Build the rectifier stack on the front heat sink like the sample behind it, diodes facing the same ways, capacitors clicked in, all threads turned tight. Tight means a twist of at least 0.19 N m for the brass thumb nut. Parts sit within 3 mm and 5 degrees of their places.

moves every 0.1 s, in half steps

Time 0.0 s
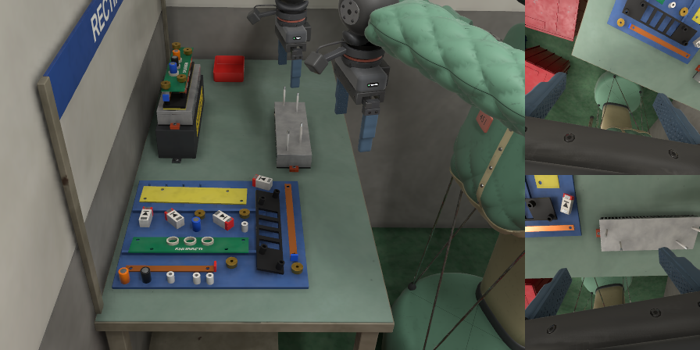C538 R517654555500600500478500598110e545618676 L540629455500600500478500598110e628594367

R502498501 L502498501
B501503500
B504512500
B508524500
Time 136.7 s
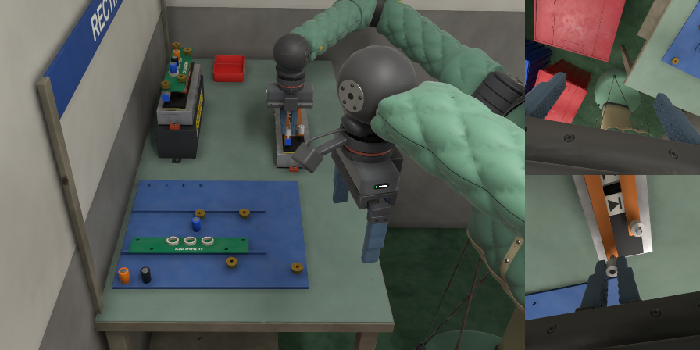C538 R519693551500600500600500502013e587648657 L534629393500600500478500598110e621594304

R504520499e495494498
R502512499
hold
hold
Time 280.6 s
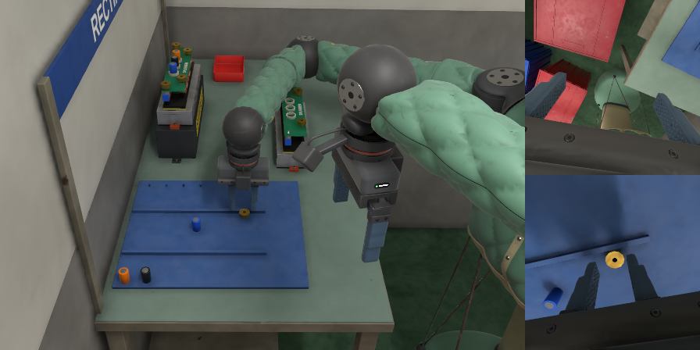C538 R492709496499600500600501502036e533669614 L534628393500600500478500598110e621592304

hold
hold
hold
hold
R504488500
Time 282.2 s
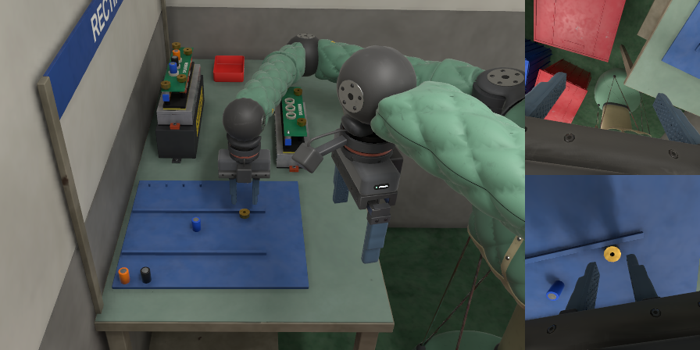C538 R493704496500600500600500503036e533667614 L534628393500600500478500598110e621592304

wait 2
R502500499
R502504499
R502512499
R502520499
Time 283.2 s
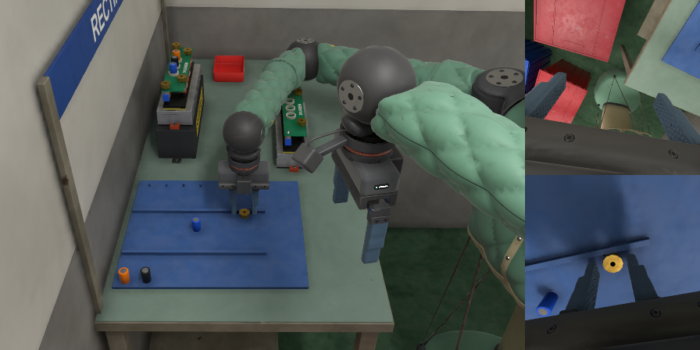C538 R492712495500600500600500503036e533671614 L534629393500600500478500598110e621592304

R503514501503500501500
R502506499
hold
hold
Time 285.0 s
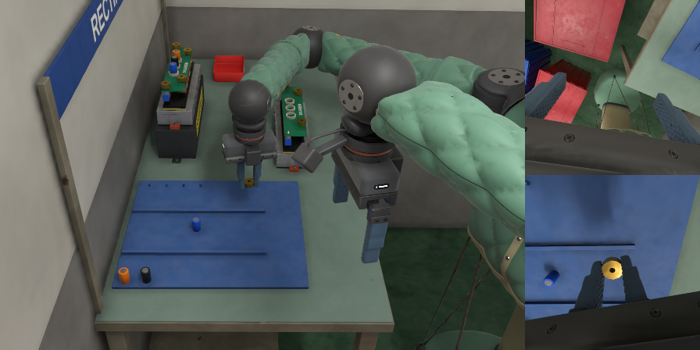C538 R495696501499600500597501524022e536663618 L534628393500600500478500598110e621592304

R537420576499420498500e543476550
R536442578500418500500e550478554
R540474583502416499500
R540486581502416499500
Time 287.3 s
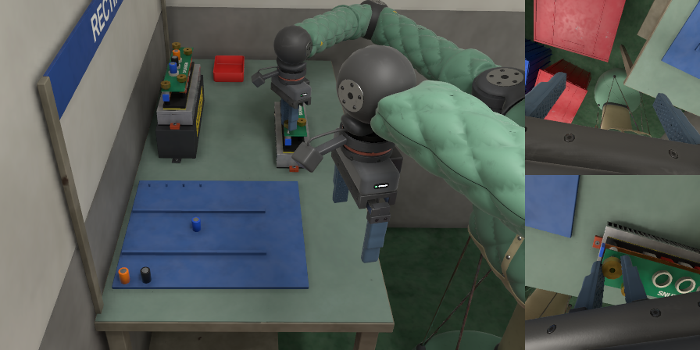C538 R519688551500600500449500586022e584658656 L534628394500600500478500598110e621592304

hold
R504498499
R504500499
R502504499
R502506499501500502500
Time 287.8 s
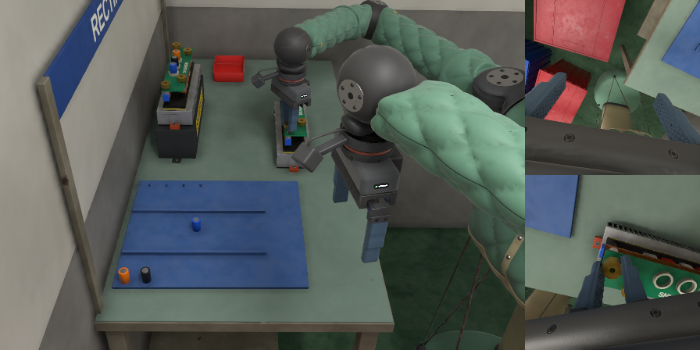C538 R519689551500600500449500586022e584658656 L534628394500600500478500598110e621592304

R502508499
R504508499
R502504499
R502502499
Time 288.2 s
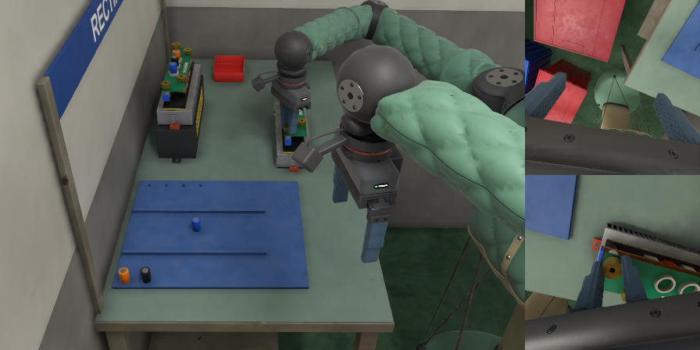C538 R519691551500600500449500586022e585658656 L534628394500600500478500598110e621592304

hold
hold
R504498499500526500500
R504498499500556500500e490496495
R503498497500586500500
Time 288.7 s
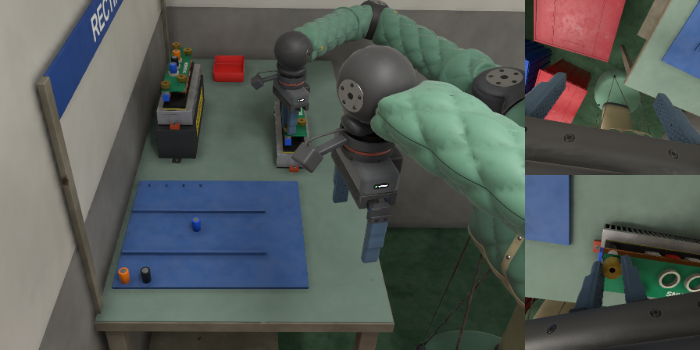C538 R519691551500600500466500594022e585658656 L534628393500600500478500598110e621592303

R503498497500604500500
R503498497500612500500
R503498497500616500500
R503498497500616500500
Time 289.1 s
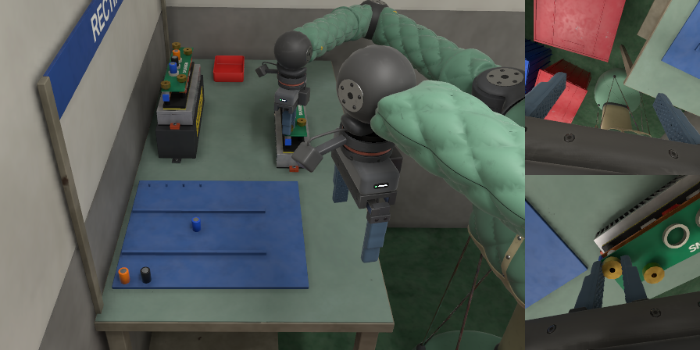C538 R519691551500600500544500590022e585658656 L534628394500600500478500598110e621592304

R503498497500614500500
R503498497500614500500e490498497
R501498497500612500500
R501498497500614500500
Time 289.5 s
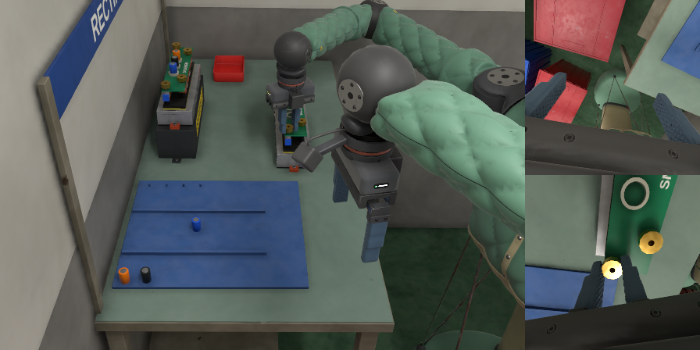C538 R519691551500600500596500528022e585657656 L534628394500600500478500598110e621592303

R501498497500614500500
R501498497500612500500
R501498497500614500500
R501498497501614502500e493498498
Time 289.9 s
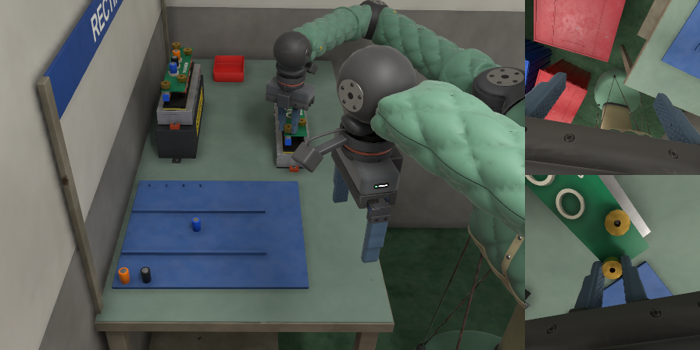C538 R519691551500600500590500457022e584658656 L534628394500600500478500598110e621592303

R501498497501616502500
R501498497500616500500
R502498499500614500500
R502498499501614502500
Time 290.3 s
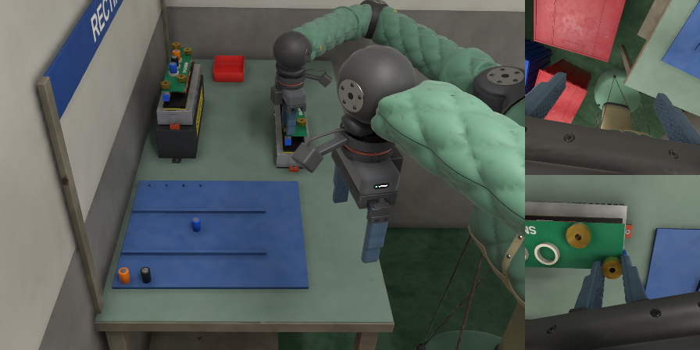C538 R518691551500600500518500402022e585657656 L534629393500600500478500598110e621592303

R502498499501614502500
R502498499500616500500e493498498
R502498499500614500500
R502498499501616502500
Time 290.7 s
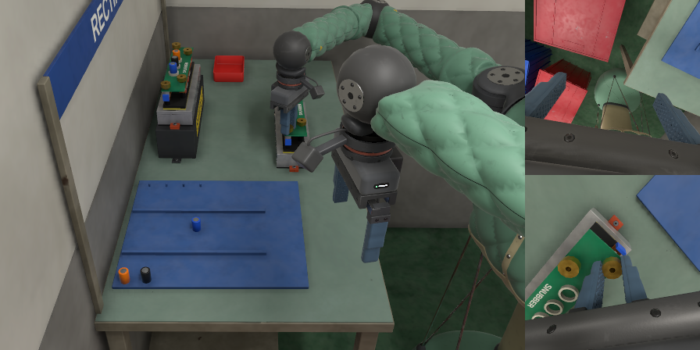C538 R518691551500600500439500421022e585657656 L534628393500600500478500598110e621592303

R502498499500616500500
R502498499500614500500
R502498499501610502500
R502498499501594502500
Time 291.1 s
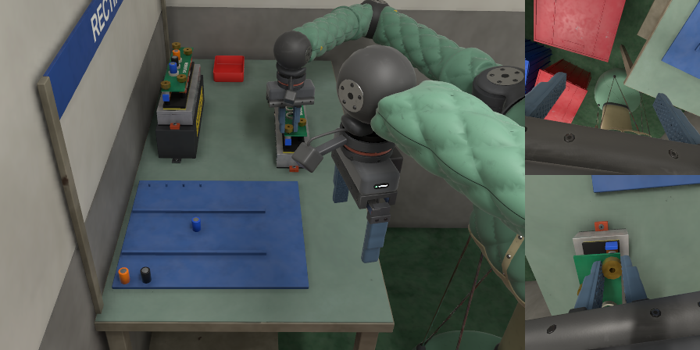C538 R519691551500600500400500492022e585657656 L534628393500600500478500598110e621592303

R502498499500572500500e492496497 Le493502505
R502498499500542500500
hold
hold
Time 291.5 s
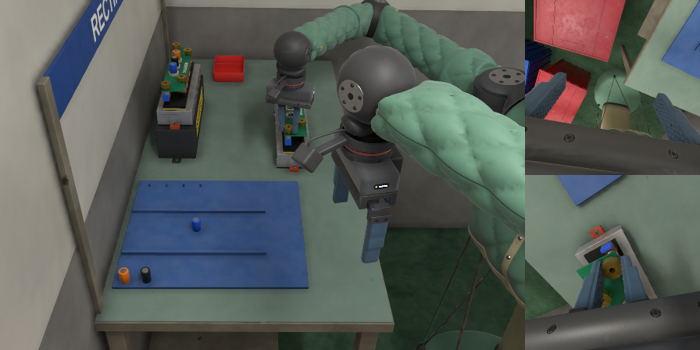C538 R519691551500600500403500526022e585656656 L534628393500600500478500598110e621592304

hold
R502498499501500502510
hold
R502498499500500500500
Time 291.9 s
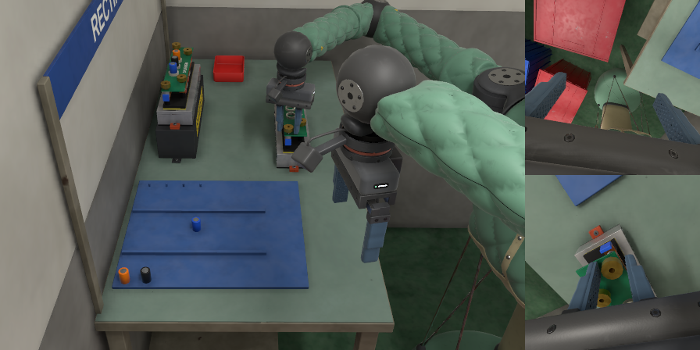C538 R519691551499600500403500526032e585656656 L534629394500600500478500598110e621592304

hold
R504496499500496500500
R503496497500472500500
R503496497500444500500
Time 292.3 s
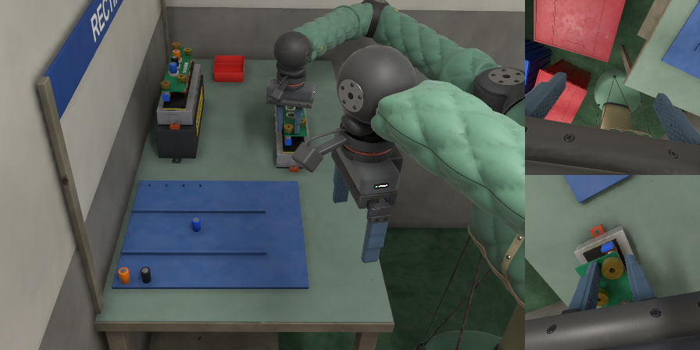C538 R519691551500600500401500512032e585656656 L534628393500600500478500598110e621592304

R502496499500418500500
R502496499500400500500
R502496499501392502500
R503496497501390502500
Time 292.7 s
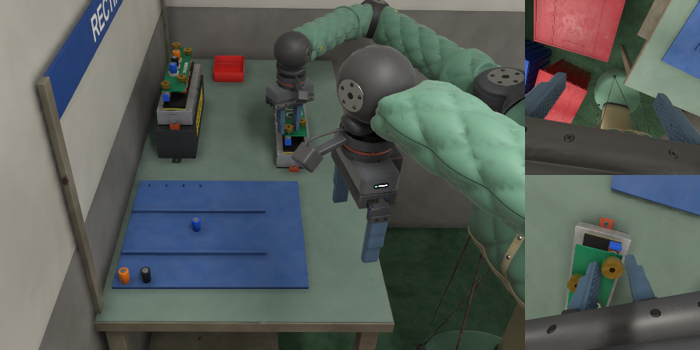C538 R518691551500600500413500451032e585657656 L534628394500600500478500598110e621592304

R503496497502390499500
R501496497502390499500e488498496
R502496499500388500500
R502494499500390500500
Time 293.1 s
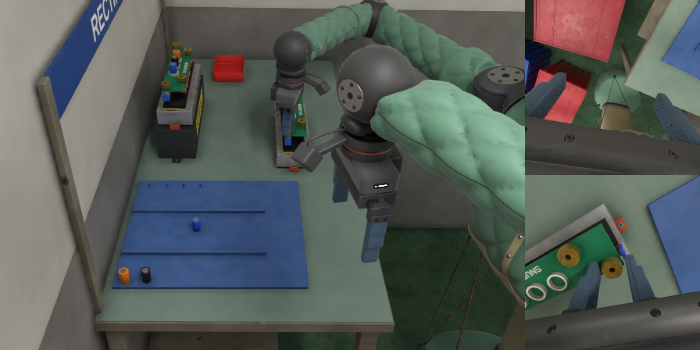C538 R519691551500600500485500401032e585657656 L534628393500600500478500598110e621592304

R504496499500390500500
R502496499500390500500
R502496499500388500500
R502496499500390500500
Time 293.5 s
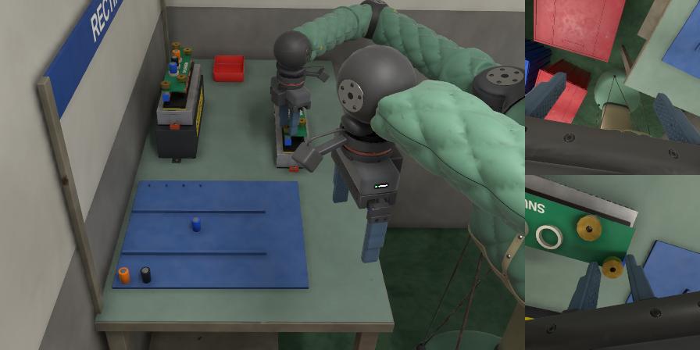C538 R518691551500600500562500421032e585657656 L534628394500600500478500598110e621592303

R503496497500388500500e490500497
R504498499500390500500
R502496499500390500500
R502496499500390500500
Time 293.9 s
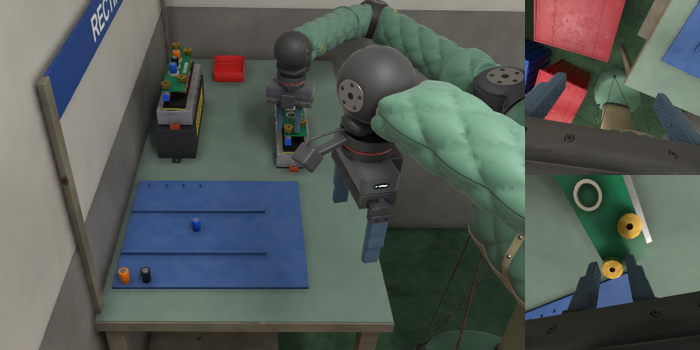C538 R519691551500600500598500481032e585657656 L534628393500600500478500598110e621592304

R501498497500390500500
R502498499500390500500
R502496499500390500500e490498497
R504496499500390500500
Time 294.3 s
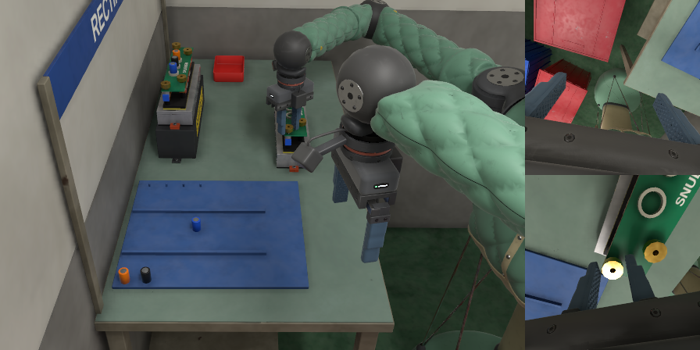C538 R518691551500600500575500566032e585657656 L534629394500600500478500598110e621592304

R504496499500390500500
R504498499502390499500
R502496499500390500500
R501496497500392500500
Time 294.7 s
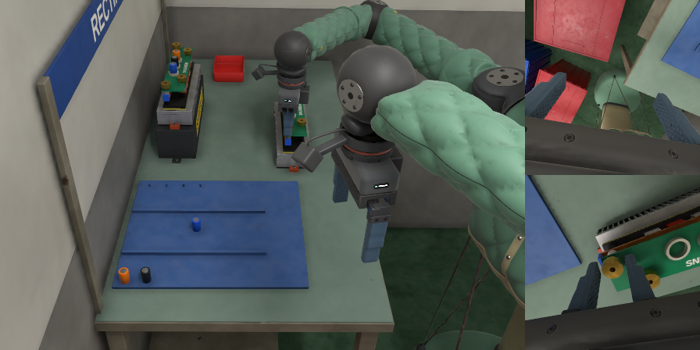C538 R519691551500600500504500600032e585658656 L534628394500600500478500598110e621592304

R502496499500408500500
R502496499500428500468e490498495
R502498499500460500500
hold
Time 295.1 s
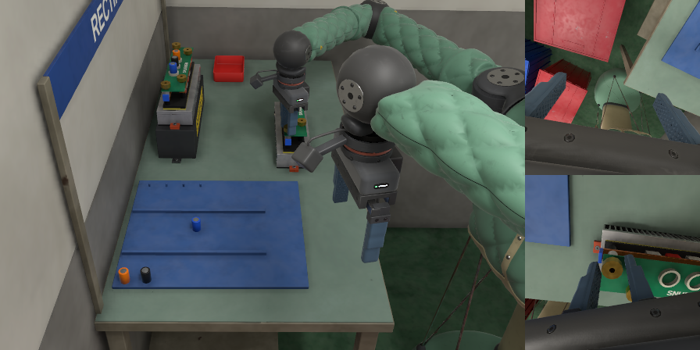C538 R518691551500600500463500593031e585657656 L534628394500600500478500598110e621592304

R504496499500498500500
hold
hold
R502496499503506501500
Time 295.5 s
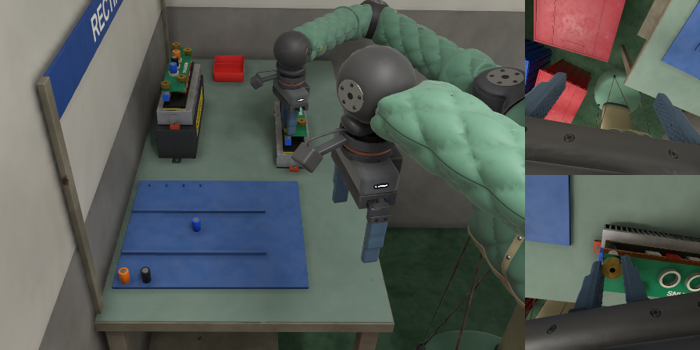C538 R519691551500600500462500592023e585657656 L534628394500600500478500598110e621592304

R502496499503528501500
R502496499500554500500
R502496499500582500500
R502496499500600500500
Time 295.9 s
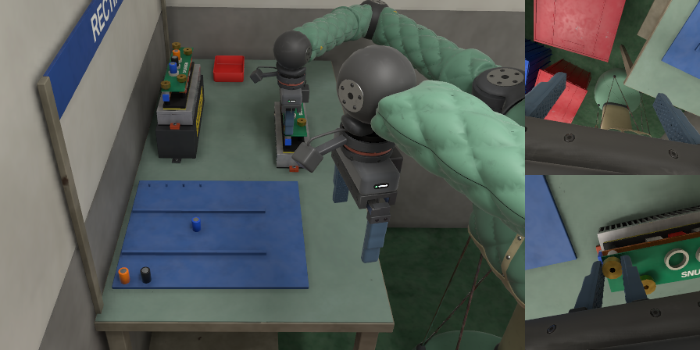C538 R519691551500600500497500600022e585658656 L534628393500600500478500598110e621592304

R502496499500610500500
R502496499501612502500
R502496499501612502500e490498495
R502496499500612500500
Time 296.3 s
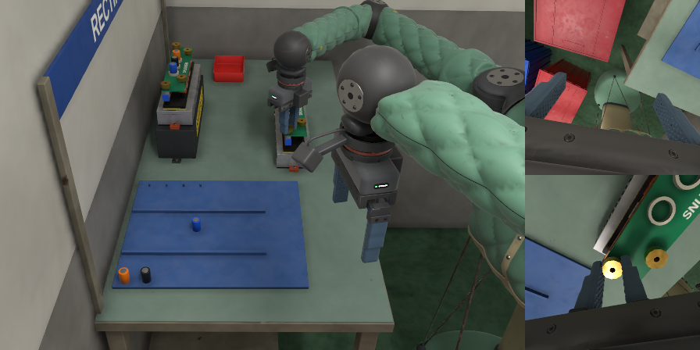C538 R519691551500600500570500571022e585658656 L534628394500600500478500598110e621592304

R501496497500612500500
R501496497500612500500
R501496497501610502500
R502496499501610502500e490496495
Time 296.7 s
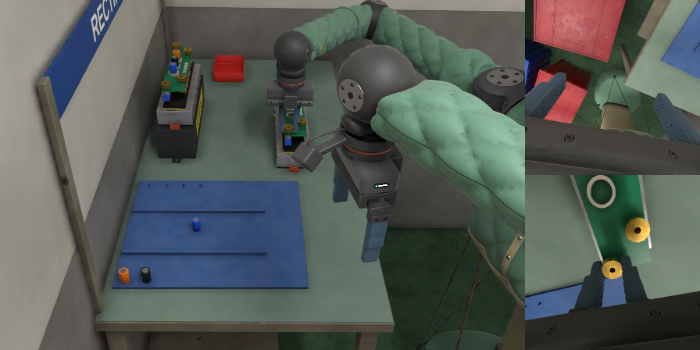C538 R519691551500600500599500487022e585658656 L534628394500600500478500598110e621592304

R502496499500612500500
R502496499500610500500
R501496497501610502500
R501496497501610502500
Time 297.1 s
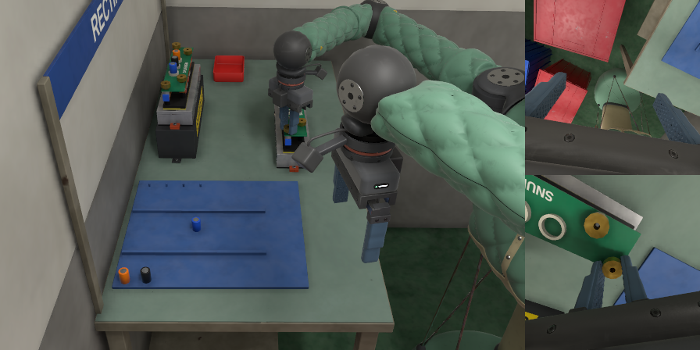C538 R519691551500600500558500419022e585657656 L534628394500600500478500598110e621592304

R501498497501610502500
R501498497501610502500
R501498497501610502500e493498498
R502498499501608502500
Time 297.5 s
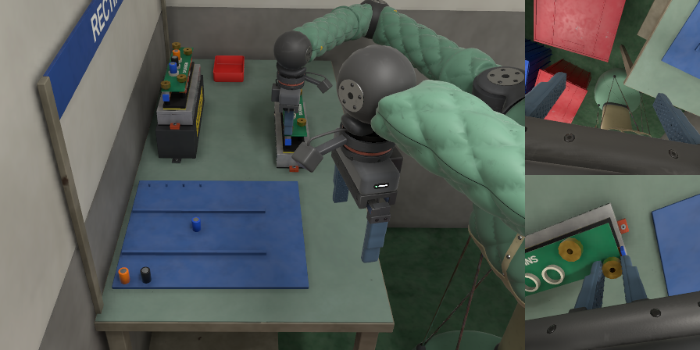C538 R519691551500600500481500402022e585657656 L534628394500600500478500598110e621592304

R502498499500608500500
R502498499500610500500
R501498497500610500500
R501498497500610500500
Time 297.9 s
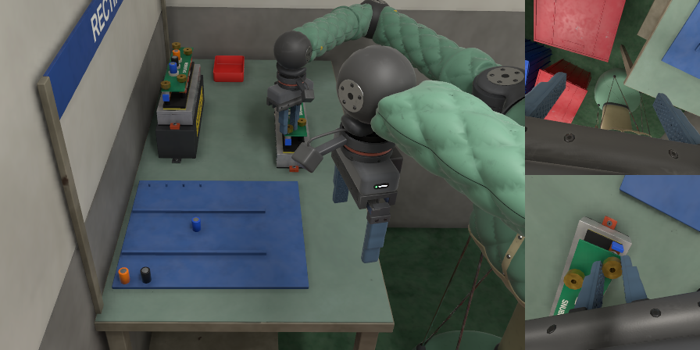C538 R519691551500600500416500446022e585657656 L534628394500600500478500598110e621592304

R502498499500612500500
R502498499500608500500e492496497 Le493502505
R502498499500594500500
R502498499500572500500
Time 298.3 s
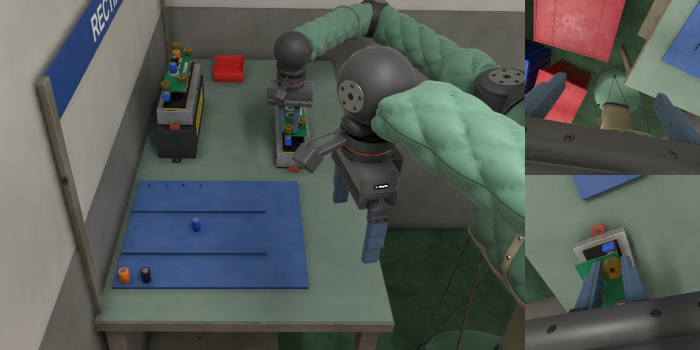C538 R519691551500600500400500509022e585657656 L534629393500600500478500598110e621592304

R502498499500542500500
hold
hold
hold
R502498499500500500510
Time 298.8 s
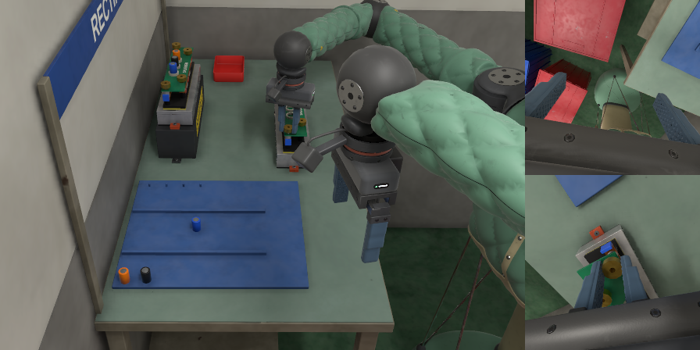C538 R519691551500600500404500527022e585657656 L534628393500600500478500598110e621592304

hold
hold
hold
R503496497501484502500
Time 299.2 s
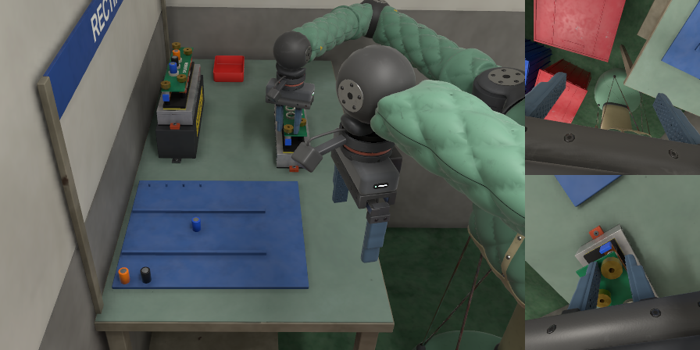C538 R518691551500600500404500526032e585657656 L534628394500600500478500598110e621592304

R503494497501458502500
R504496499500430500500
R502496499502406499500
R502496499502394499500
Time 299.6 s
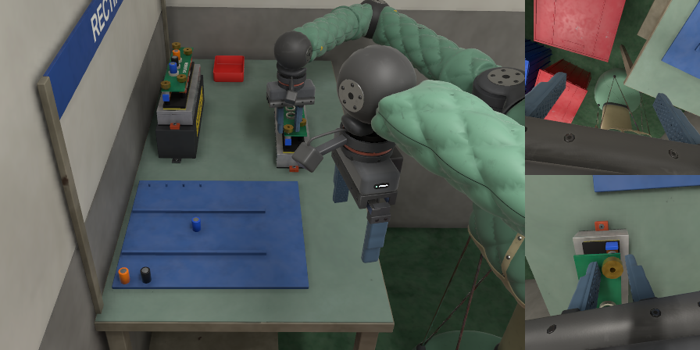C538 R519691551500600501404500471032e585657656 L534628394500600500478500598110e621592304

R501498497500390500500
R502498499500388500500e493500498
R504496499500390500500
R504496499500390500500
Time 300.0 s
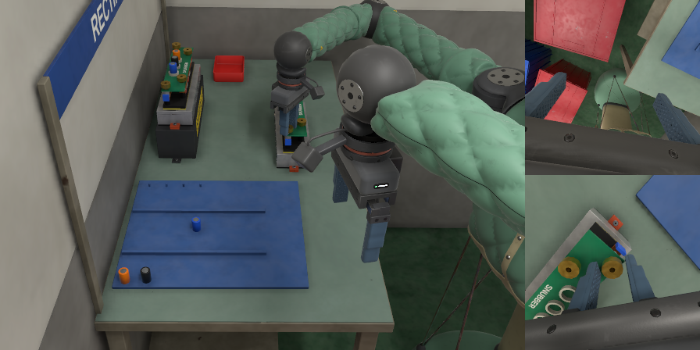C538 R519691551500600500455500410032e585657656 L534628394500600500478500598110e621592304

R502498499500390500500
R502496499500388500500
R502496499500390500500e490498497
R503496497500388500500
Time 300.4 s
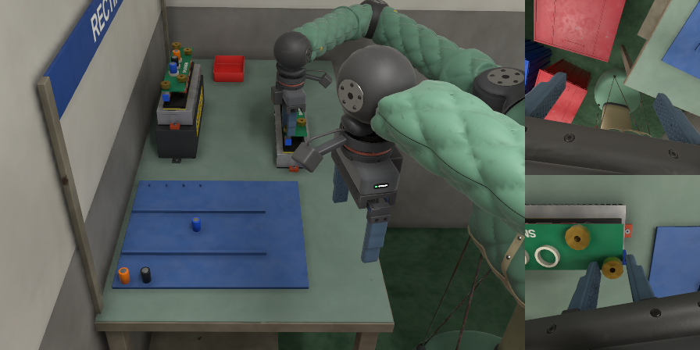C538 R519691551500600500534500406032e585657656 L534628394500600500478500598110e621592304

R501496497500386500500
R504498499500386500500
R502498499500388500500
R502496499500390500500
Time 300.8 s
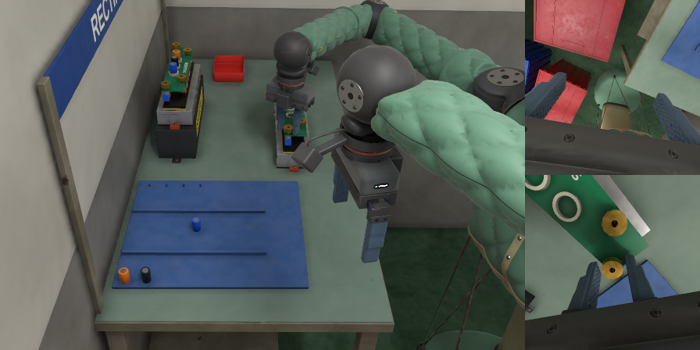C538 R518691551500600500593500462032e585658656 L534628394500600500478500598110e621592304

R502496499500390500500e490498497
R504496499500390500500
R504496499500388500500
R502498499500390500500
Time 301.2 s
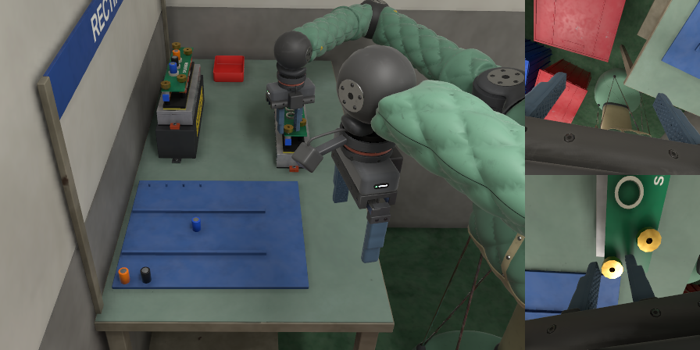C538 R519691551500600500595500531032e585657656 L534628393500600500478500598110e621592304

R502498499500388500500
R501496497500388500500
R503496497500388500500
R502496499500388500500e490498495
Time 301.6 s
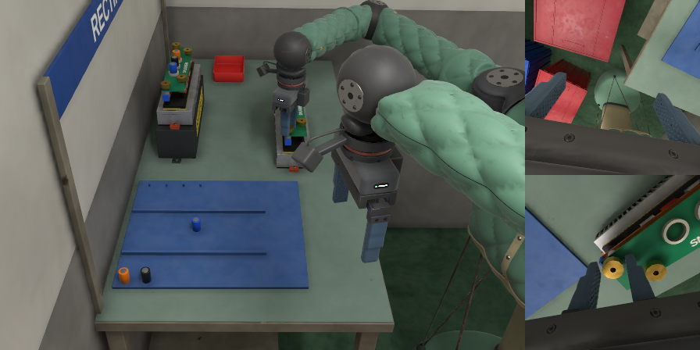C538 R519691551500600500532500595032e585658656 L534628394500600500478500598110e621592304

R502496499500390500500
R502496499500390500500
R504498499500394500500
R504496499501412502500
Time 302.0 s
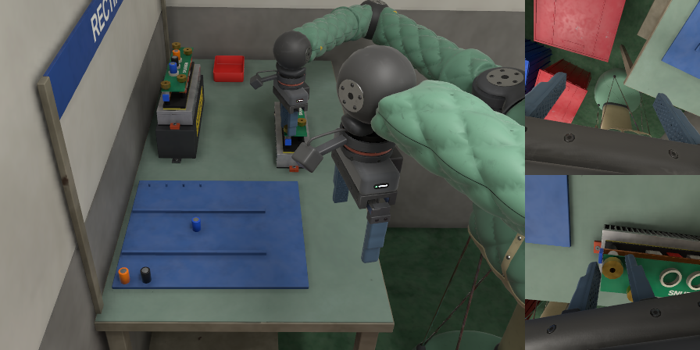C538 R519691551500600500457500590032e585658656 L534628394500600500478500598110e621592304

R502496499501438502468
R502496499502468499500
hold
hold
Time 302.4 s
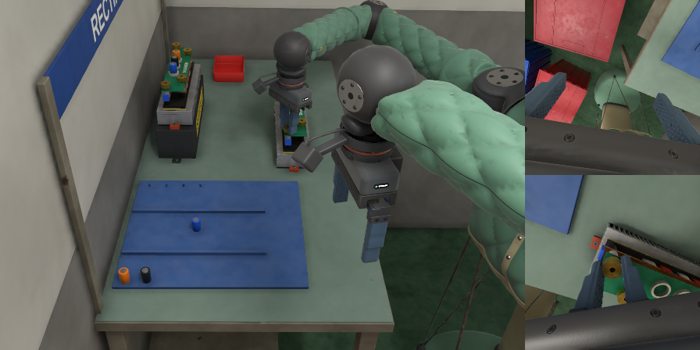C538 R519691551500600500439500579023e584658656 L534628394500600500478500598110e621592304

R501498497500510500500
R502498499500534500500
R502498499501564502500
R502498499501590502500e493498498
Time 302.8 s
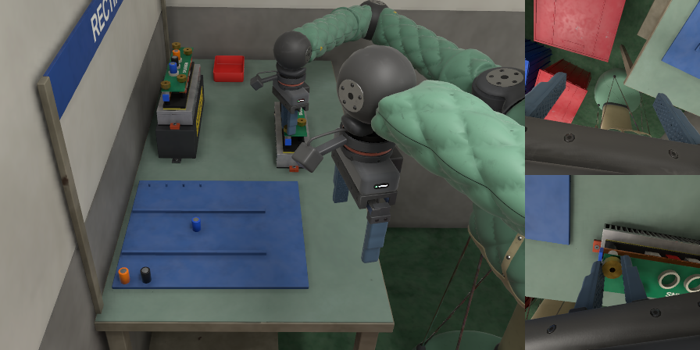C538 R519691551500600500459500591022e584658656 L534628393500600500478500598110e621592304

R502498499501606502500
R501498497501610502500
R501498497500612500500
R501498497501610502500
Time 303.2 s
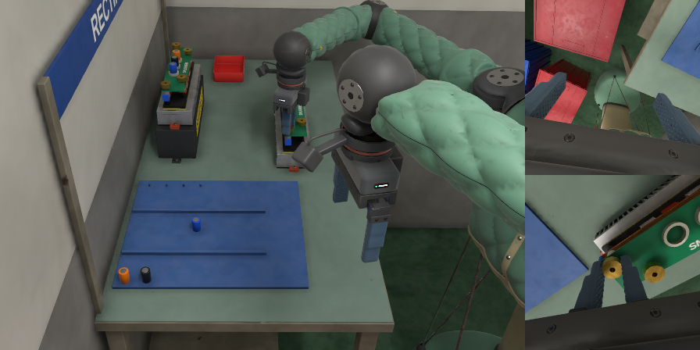C538 R519691551500600500546500589022e584658656 L534628394500600500478500598110e621592304

R502498499501610502500
R502498499501612502500e493496498
R502498499500612500500
R502498499501612502500
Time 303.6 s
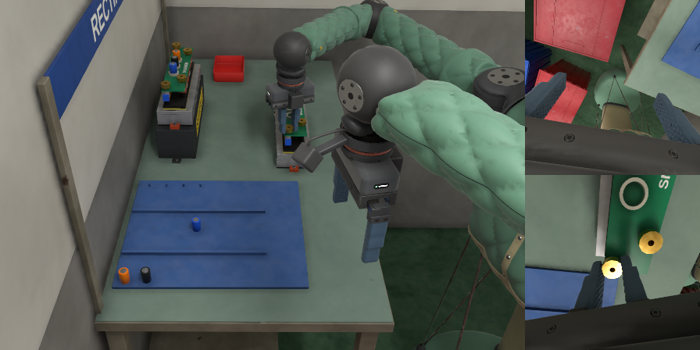C538 R519691551500600500593500536022e585657656 L534628393500600500478500598110e621592304

R502498499501610502500
R501498497501612502500
R501498497501610502500
R502498499501612502500
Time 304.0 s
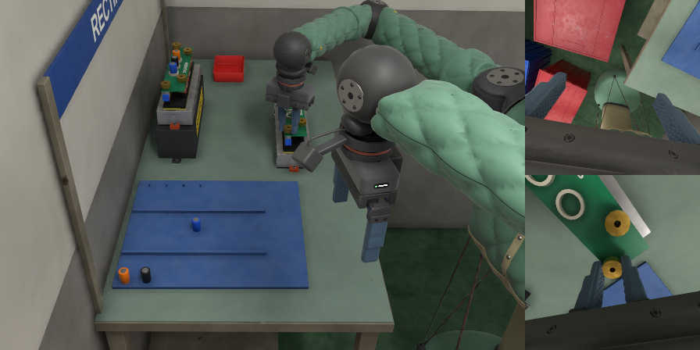C538 R519691551500600500586500448022e585658656 L534628394500600500478500598110e621592304

R502498499501610502500e493498498
R502498499501610502500
R502498499501610502500
R502498499501612502500
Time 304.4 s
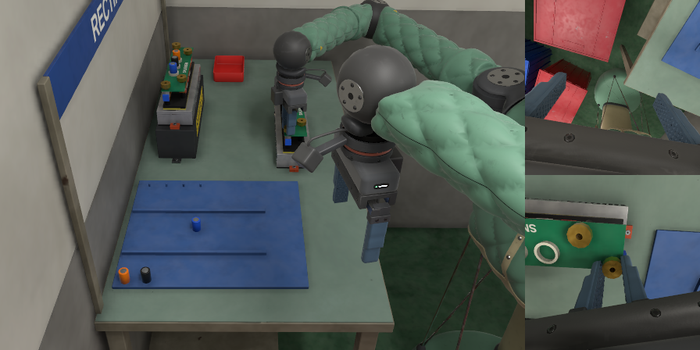C538 R519691551500600500521500402022e585657656 L534628393500600500478500598110e621592304

R502498499501610502500
R502498499501612502500
R502498499501612502500e490498497
R501498497500610500500
